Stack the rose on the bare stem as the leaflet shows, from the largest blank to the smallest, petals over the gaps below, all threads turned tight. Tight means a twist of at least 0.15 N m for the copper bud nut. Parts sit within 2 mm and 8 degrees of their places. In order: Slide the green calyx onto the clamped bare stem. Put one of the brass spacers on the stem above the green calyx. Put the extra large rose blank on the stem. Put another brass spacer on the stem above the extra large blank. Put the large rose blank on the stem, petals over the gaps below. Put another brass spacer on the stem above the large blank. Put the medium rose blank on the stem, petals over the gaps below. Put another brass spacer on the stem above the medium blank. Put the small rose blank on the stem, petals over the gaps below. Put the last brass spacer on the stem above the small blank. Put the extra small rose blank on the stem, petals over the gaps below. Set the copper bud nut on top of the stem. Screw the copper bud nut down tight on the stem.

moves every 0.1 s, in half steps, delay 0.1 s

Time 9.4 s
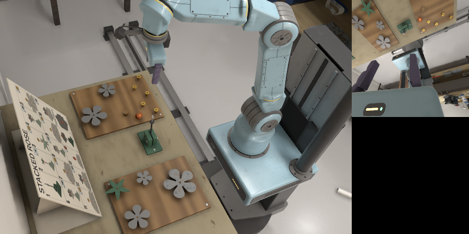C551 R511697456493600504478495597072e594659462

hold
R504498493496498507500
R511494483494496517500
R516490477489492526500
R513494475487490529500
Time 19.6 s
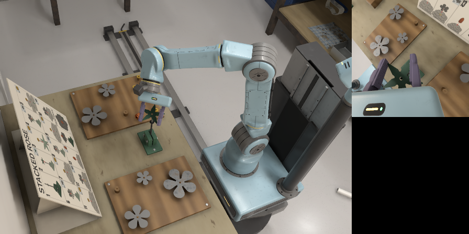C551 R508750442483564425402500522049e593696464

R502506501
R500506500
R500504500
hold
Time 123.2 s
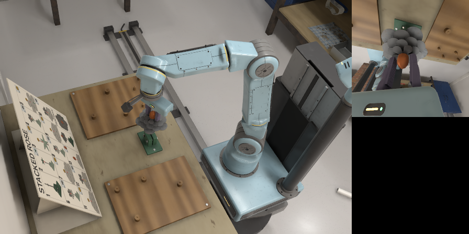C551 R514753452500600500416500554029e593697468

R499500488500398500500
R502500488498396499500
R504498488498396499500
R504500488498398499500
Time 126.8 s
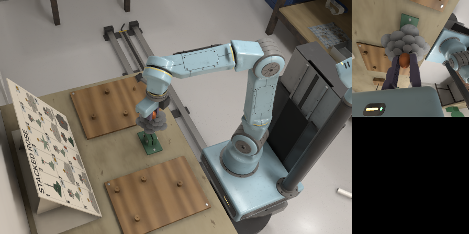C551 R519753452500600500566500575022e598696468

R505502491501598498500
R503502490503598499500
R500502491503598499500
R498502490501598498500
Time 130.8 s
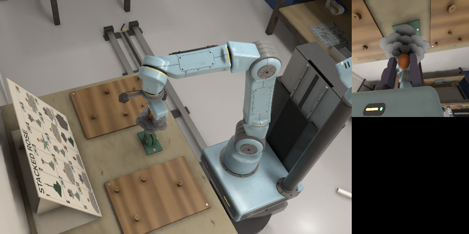C551 R515753453500600500449500586030e595696467

R495500488499398502500
R495500488500396500500
R497500489500396500500
R499500488498396499500
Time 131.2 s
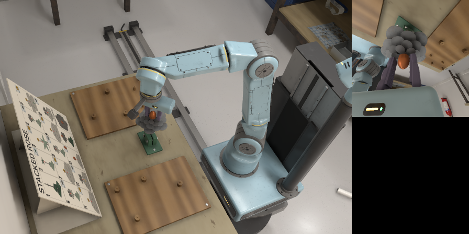C551 R514753451500600500403500526030e593697467

R502500488498398499500
R504500488500398500500
R507500490499396502500
R509500491497398501500
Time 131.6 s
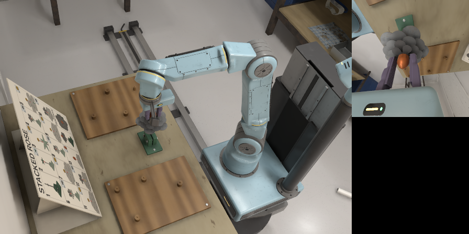C551 R514753448500600500413500451030e592697468

R510500494498398499500
R509500496500400500500
R511500497499400502500
R512500499499402502500
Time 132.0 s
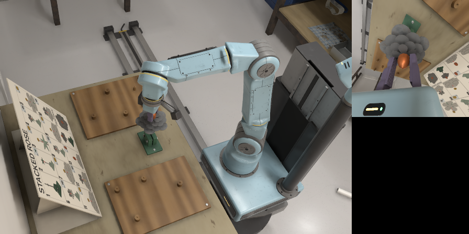C551 R516753447500600500471500404030e594696467

R512500502500404500500
R510500503500406500500
R509500505498406499500
R510500507498408499500
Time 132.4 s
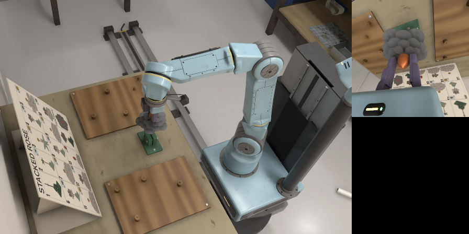C551 R518753447500600500542500409030e597696467

R509500509499406502500
R507498508499406502500
R504498509500406500500
R502500510500408500500
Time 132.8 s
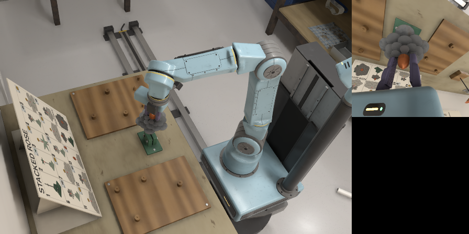C551 R520753449500600500591500459030e599696466

R501500512498408499500
R499500511498406499500
R494502511497406501500
R492500507497406501500e494500512
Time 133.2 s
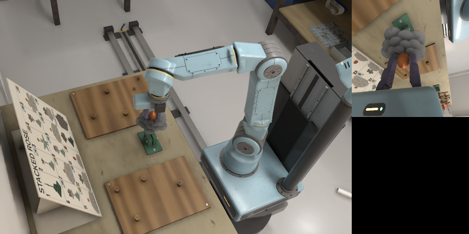C551 R520753451501600500596499527030e599695466

R493500505500422500500
R495500504500454500500
hold
hold
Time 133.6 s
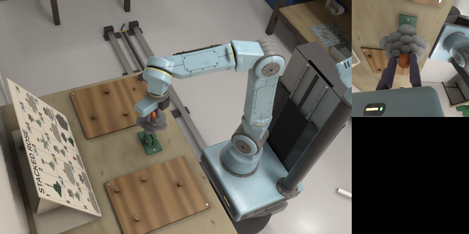C551 R519753452500600500569500572030e598696468

R500500500500500500482
hold
hold
hold
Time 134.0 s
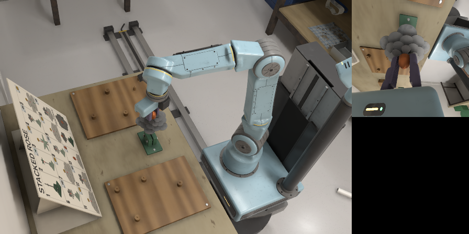C551 R519753452500600500568500573022e598696468

R500500500500506500500
R504500497500538500500
R505500494500574500500
R505500491502594501500
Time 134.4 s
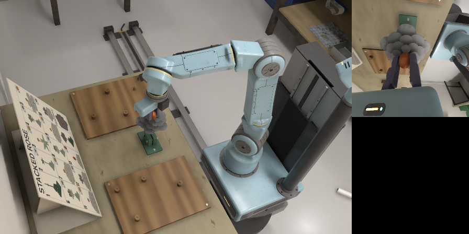C551 R519753452500600500577500564021e598696468

R503500490503598499500
R500500491501596498500
R500500491500594500500
R498500490501592498500
